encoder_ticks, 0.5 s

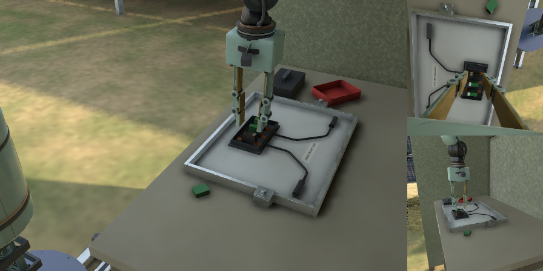R joints 58 40 105 2 35 -59, 443 -643 79, 2 0 -100, 0 100 0, 48. Torso joints 166. Base. Camera -409 -972 635, 73 40 -56, 48 -88 -1
2704,2506,3238,2067,2445,1379,48,166,0,0,2048

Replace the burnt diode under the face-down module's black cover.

2702,2533,3242,2048,2419,1397,48,166,0,0,2048
